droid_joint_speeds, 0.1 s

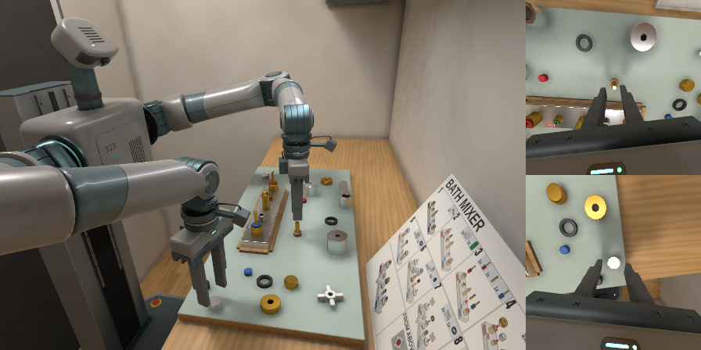R joints 118 50 -119 130 -81 74 -91, 464 -249 68, 0 0 -100, -26 -97 0, 47. L joints 101 20 -96 96 100 -86 90, 596 39 96, 0 0 -100, 26 -97 0, 29. Torso joints 600. Base. Camera 713 -698 556, -25 87 -42, 97 25 -5

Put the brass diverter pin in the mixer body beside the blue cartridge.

[0.00, 0.00, 0.00, 0.00, 0.00, 0.00, 0.00, 0.63, -0.05, -0.01, -0.03, -0.01, -0.05, 0.04, 0.00, 0.77, 0.000, 0.000, 0.000, 0.00]
